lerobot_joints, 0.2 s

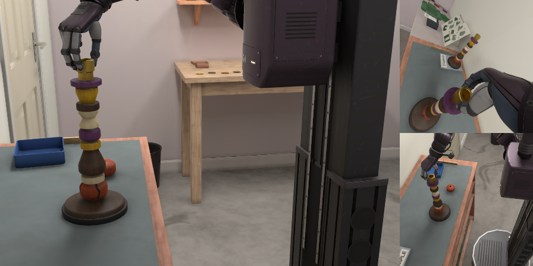R joints 124 28 -114 112 -89 44 -137, 470 29 1193, 0 0 -100, 71 70 0, 28, tips 13 19 104, 20 60 105, 5 60 105, -8 34 51, -18 33 46. Torso joints 771. Base. Camera 477 1033 1359, -22 -93 -30, -97 23 0
{"j1.pos": 124.2, "j2.pos": 27.6, "j3.pos": -114.3, "j4.pos": 111.7, "j5.pos": -89.1, "j6.pos": 43.7, "j7.pos": -136.8, "grip.pos": 35, "thumb_x.pos": 13.4, "thumb_y.pos": 19.4, "thumb_z.pos": 104.2, "index_x.pos": 20.0, "index_y.pos": 60.0, "index_z.pos": 105.1, "middle_x.pos": 5.5, "middle_y.pos": 60.5, "middle_z.pos": 105.4, "ring_x.pos": -7.8, "ring_y.pos": 33.5, "ring_z.pos": 50.7, "little_x.pos": -17.8, "little_y.pos": 33.3, "little_z.pos": 45.9, "t1.pos": 771.0, "forward.pos": 0.0, "left.pos": 0.0, "turn_left.pos": 0.0}

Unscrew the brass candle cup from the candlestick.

{"j1.pos": 120.8, "j2.pos": 29.4, "j3.pos": -111.3, "j4.pos": 108.9, "j5.pos": -81.3, "j6.pos": 42.9, "j7.pos": -154.4, "grip.pos": 18, "thumb_x.pos": 13.8, "thumb_y.pos": 22.4, "thumb_z.pos": 103.7, "index_x.pos": 20.1, "index_y.pos": 58.9, "index_z.pos": 105.1, "middle_x.pos": 5.4, "middle_y.pos": 59.0, "middle_z.pos": 104.9, "ring_x.pos": -7.8, "ring_y.pos": 33.5, "ring_z.pos": 52.0, "little_x.pos": -17.3, "little_y.pos": 33.3, "little_z.pos": 46.4, "t1.pos": 771.1, "forward.pos": -0.1, "left.pos": 0.0, "turn_left.pos": 0.0}
